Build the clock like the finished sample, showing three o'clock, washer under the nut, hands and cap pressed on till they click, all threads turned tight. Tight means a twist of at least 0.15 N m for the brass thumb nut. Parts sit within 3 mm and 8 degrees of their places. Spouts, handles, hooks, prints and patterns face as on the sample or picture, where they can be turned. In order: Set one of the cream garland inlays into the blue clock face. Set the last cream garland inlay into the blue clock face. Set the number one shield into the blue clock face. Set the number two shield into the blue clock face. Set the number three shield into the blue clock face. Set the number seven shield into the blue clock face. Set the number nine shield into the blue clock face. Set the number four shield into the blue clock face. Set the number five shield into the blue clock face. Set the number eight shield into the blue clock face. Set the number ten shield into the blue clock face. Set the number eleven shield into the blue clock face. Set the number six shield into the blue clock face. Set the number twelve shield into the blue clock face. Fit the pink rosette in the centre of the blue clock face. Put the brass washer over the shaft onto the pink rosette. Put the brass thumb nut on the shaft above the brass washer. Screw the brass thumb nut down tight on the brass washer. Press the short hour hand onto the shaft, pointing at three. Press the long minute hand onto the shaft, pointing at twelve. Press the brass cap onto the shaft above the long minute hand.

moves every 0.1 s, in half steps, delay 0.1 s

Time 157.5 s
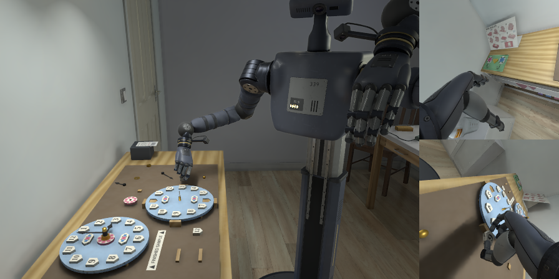C518 R469640541472596493526500403013t518527606i518566608m507544563r490541557l478541552e541578602 L568540376500600500566500575096t515512623i521394624m504394625r488393622l472396602e655531381

R556488410498518500500r500501499l500501499
R556498408498518500500
R556506410498518500500
R554510412500518500500e542558446
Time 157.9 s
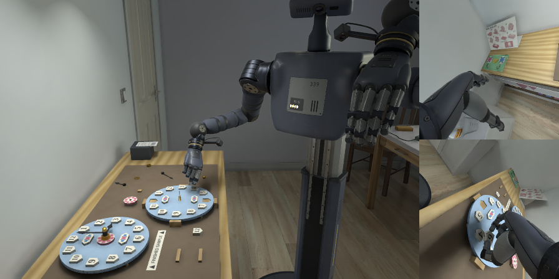C518 R480638522471596497513500401013t518527606i518566608m507545563r490542556l478541551e547583599 L568540376500600500566500575096t515512623i521394624m504394625r488393622l472396602e655531381

R550516419500518500500e547560437
R542518430500514500500e545552437
R531516450500510500500e534534453
R517512470e523520471
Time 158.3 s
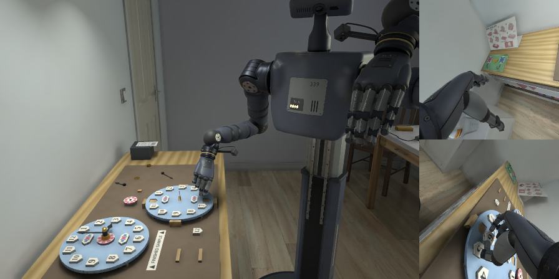C518 R491641505471596500501500400013t518527606i518566608m507545563r490542556l478542551e556595586 L569541376500600500566500575096t515512623i521394624m504394625r488393622l472396602e655531381

R506506489498502500500e510508488
R502502498e505502497
R500500502500500500500e500500502
R500500500e500500502
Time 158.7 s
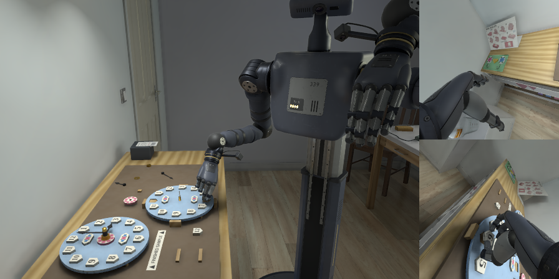C518 R493642501471596500498500400013t518527606i518566608m507545563r490542556l478542551e559597582 L568540376500600500566500575096t515512623i521394624m504394625r488393622l472396602e655531381

hold
hold
hold
R500504502500498498500
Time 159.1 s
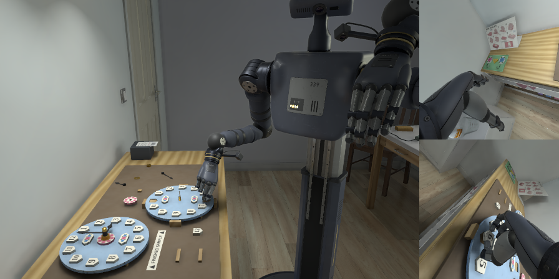C518 R493642501471596501498500400013t518527606i518566608m507545563r490542556l478542551e559597582 L568540376500600500566500575096t515512623i521394624m504394625r488393622l472396602e655531381

R500508502500494498500
R500510502
R500510500
R502506500
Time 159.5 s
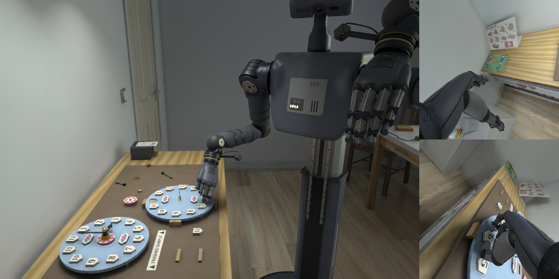C518 R493644501471596500501500400013t518527606i518566608m507545563r490542556l478542551e557597583 L568540376500600500566500575096t515512623i521394624m504394625r487393622l472396602e655531381

R502502500
R502502500
Rt499505498i501493497r500501499
hold
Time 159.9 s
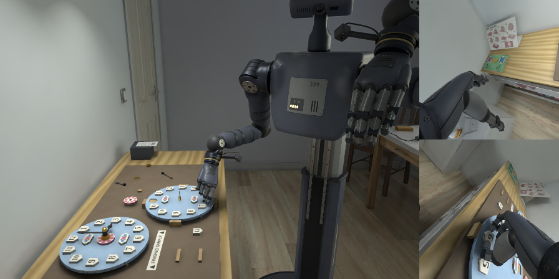C518 R494645501471596500501500400013t518527606i518566608m507545563r490542556l478542551e558597583 L569540376500600500566500575096t515512623i521394624m504394625r488393622l472396602e655531381

hold
R500500500t500503499i501496499
R500502500t501500500i501500500r500499500
Rt500498500i500502500
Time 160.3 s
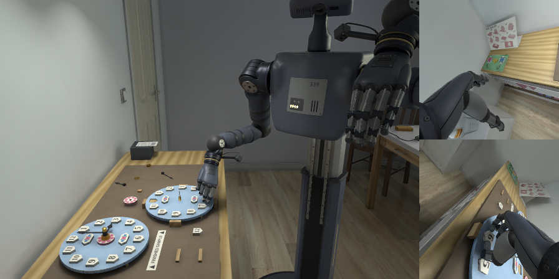C518 R494645501471596500501500400013t517527607i518566608m507545563r490543555l478542550e558597583 L569540376500600500566500575096t515512623i521394624m504394625r488393622l472396602e655531381

Rt500497500i499503500
Rt499496500i499504500
Rm500499502r500499502l500499501
R500498500m500499506r500499504l501498505
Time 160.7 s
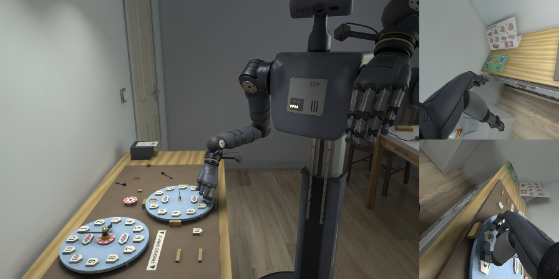C518 R494645501471596500501500400018t517524607i517569608m507545563r490542556l478542550e558597583 L568540376500600500566500575096t515512623i521394624m504394625r488393622l472396602e655531381

R500492500m500498507r500499507l500499504
R500484500m500499507l501498504
R500468500m500500505r500499504l500499504
R500452500m499501504r500500502l501499504
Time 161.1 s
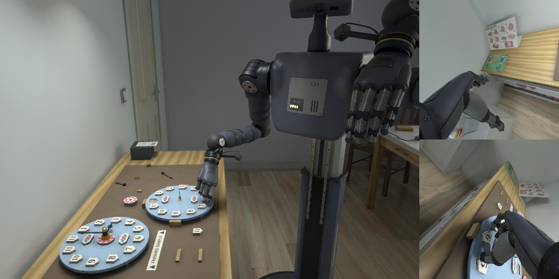C518 R494643501471596500501500400019t517523607i517570608m507543570r490540562l478540555e557597583 L568540376500600500566500575096t515512623i521394624m504394625r488393622l472396602e655531381

R500438500r500500502l500501503
R500430500r500500502l500500502e479502503
R498436500r500500502l500500501e478504500
R496450499500500498500e476504500
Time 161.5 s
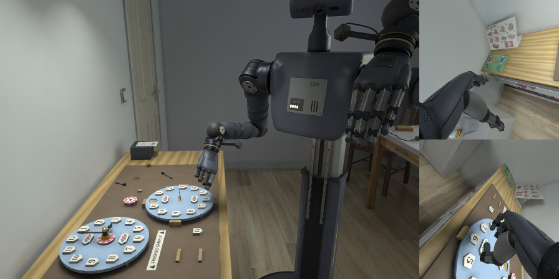C518 R494629501471596500501500400019t517523607i517571608m506544574r490540565l478539559e554597584 L568540376500600500566500575096t515512623i521394624m504394625r488393622l472396602e655531381

R496472499
hold
hold
hold
R499504492500500498500
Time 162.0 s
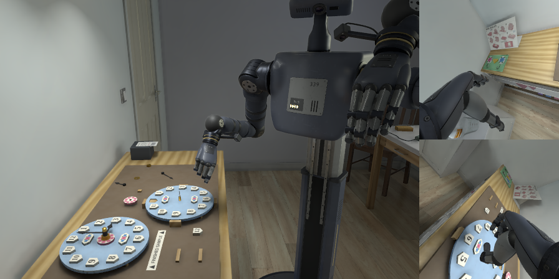C518 R493624501472596500501500400019t517523607i517571608m506544574r490540566l478539559e551597584 L568540376500600500566500575096t515512623i521394624m504394625r488393622l472396602e655531381

R495508479501500492500
R491514460501500484500
R486520441500502478500
R481520424499504471500
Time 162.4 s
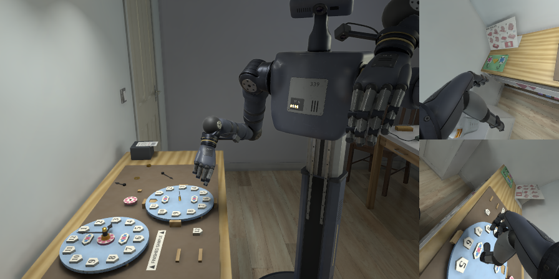C518 R492626496478598500501501400019t517523607i517571608m506544574r490540566l478539559e545600580 L569540376500600500566500575096t515512623i521394624m504394625r487393622l472396602e655531381

R481516411500504465500e425544404
R480514405500502464500e429536395
R479516407498502465500e440524401
R482528416497504467500e458516414
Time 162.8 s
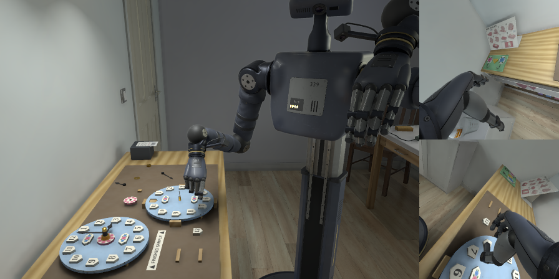C518 R489630478502600501498501400019t517523607i517571608m506544574r490540566l478539559e529609561 L568540376500600500566500575096t515512623i521394624m504394625r488393622l472396602e655531381

R484542426499504471500e472512424
R488552441500502478500
R490552454499502484500
R493540468498502489500
